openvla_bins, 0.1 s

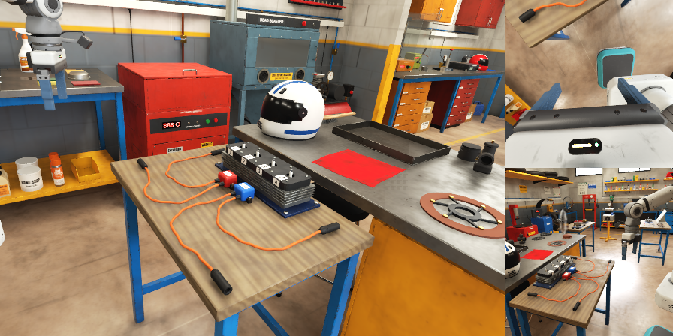R -501 -176 850, -8 91 41, 24 42 -88, 110. Base. Camera 530, 8 -91 -41

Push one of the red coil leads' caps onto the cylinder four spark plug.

128 128 128 128 128 128 255 145 128 134
